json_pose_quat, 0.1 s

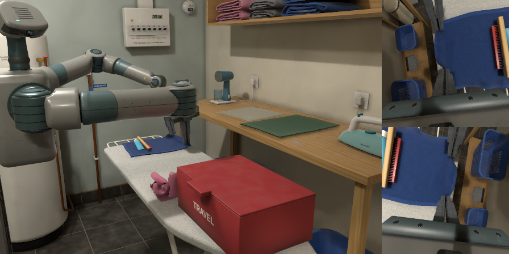R 696 80 913, 16 22 -96, 99 0 16, 5. L 697 234 912, 15 -26 -95, -99 0 -16, 3. Base. Camera 38 -1261 1369, 44 86 -25, 89 -46 -2
{"right": {"position": [0.696, 0.080, 0.913], "rotation": [0.021, -0.695, -0.706, -0.135], "gripper": 0.005}, "left": {"position": [0.697, 0.234, 0.912], "rotation": [0.036, 0.690, -0.707, 0.148], "gripper": 0.003}, "base": [0.000, 0.000, 0.000]}

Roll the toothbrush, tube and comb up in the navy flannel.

{"right": {"position": [0.696, 0.079, 0.901], "rotation": [0.019, -0.694, -0.706, -0.139], "gripper": 0.007}, "left": {"position": [0.697, 0.234, 0.901], "rotation": [0.032, 0.690, -0.707, 0.150], "gripper": 0.002}}
